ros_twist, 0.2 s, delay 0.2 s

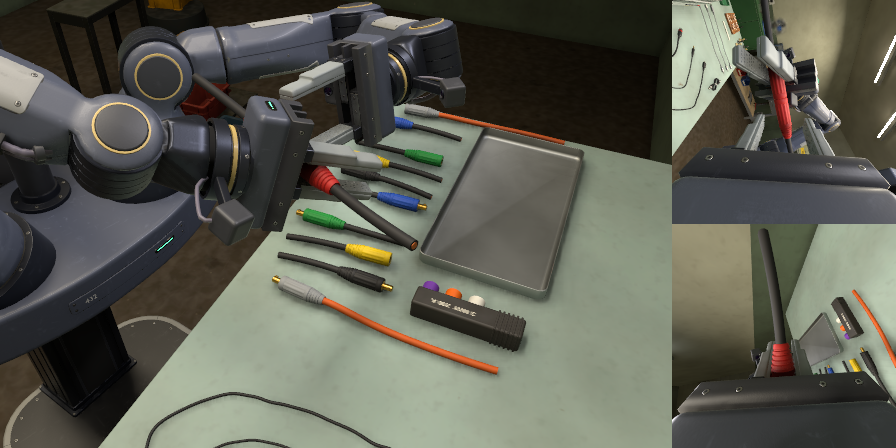R 539 49 297, 59 74 -33, -13 -31 -94, 21. L 452 67 317, -16 -99 1, -22 5 98, 56. Camera 776 -342 640, -42 62 -66, 82 57 1

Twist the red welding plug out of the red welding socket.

right_twist: {linear: {x: -0.017, y: 0.023, z: 0.006}, angular: {x: 0.00, y: -0.06, z: 0.43}}
right_gripper: {position: 0.000}
left_twist: {linear: {x: -0.009, y: -0.023, z: 0.019}, angular: {x: 0.40, y: -0.53, z: -0.15}}
left_gripper: {position: 0.056}
